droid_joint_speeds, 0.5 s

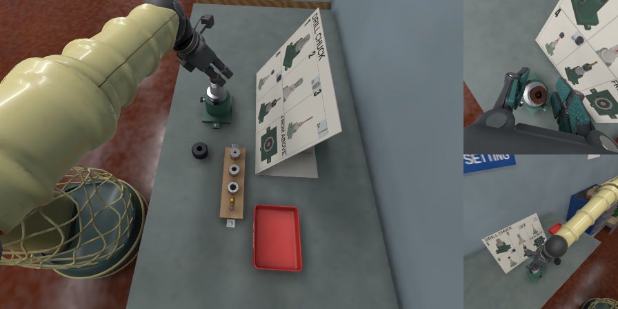R joints 118 16 65 103 84 52 64, 771 162 175, 47 24 -85, 47 -88 0, 52. Torso joints 609. Camera 729 -357 668, 8 44 -89, 99 -15 1

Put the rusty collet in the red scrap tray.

[0.00, 0.00, 0.00, 0.00, 0.00, 0.00, 0.00, 0.54, 0.000]
